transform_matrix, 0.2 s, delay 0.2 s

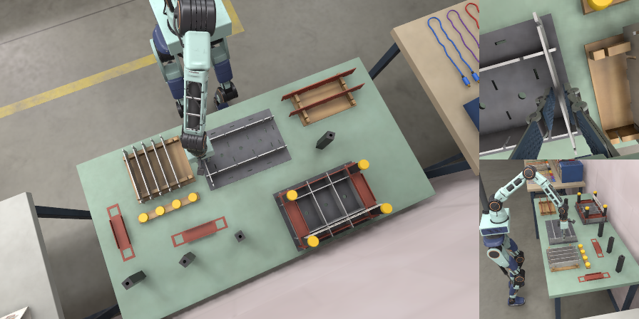R 534 -140 874, 0 0 -100, -2 -100 0, 18. Base. Camera 824 -124 2031, -20 10 -98, 38 92 2
matrix: 1.000 -0.016 0.001 0.534 -0.016 -1.000 0.001 -0.140 0.001 -0.001 -1.000 0.874; gripper: 0.018
base: 0.000 0.000 0.000

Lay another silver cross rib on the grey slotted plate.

matrix: 1.000 -0.016 0.002 0.528 -0.016 -1.000 0.000 -0.147 0.002 0.000 -1.000 0.922
